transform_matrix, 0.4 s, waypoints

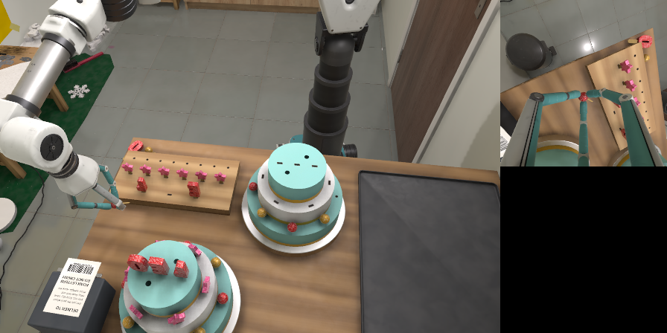R 461 -641 890, -18 11 -98, -39 91 17, 14, tips 0 -14 198, 11 6 199, -12 7 198. Base. Camera 962 -319 1638, -61 1 -79, 8 100 -4
matrix: -0.903 -0.389 -0.181 0.461 -0.411 0.905 0.108 -0.641 0.122 0.172 -0.978 0.890; gripper: 0.014; thumb: 0.000 -0.014 0.198; index: 0.011 0.006 0.199; middle: -0.012 0.007 0.198
base: 0.000 0.000 0.000

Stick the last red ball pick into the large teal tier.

matrix: -0.892 -0.447 -0.064 0.514 -0.430 0.884 -0.186 -0.520 0.140 -0.139 -0.980 0.991; gripper: 0.000; thumb: 0.000 -0.007 0.196; index: 0.002 0.001 0.195; middle: -0.002 0.001 0.195
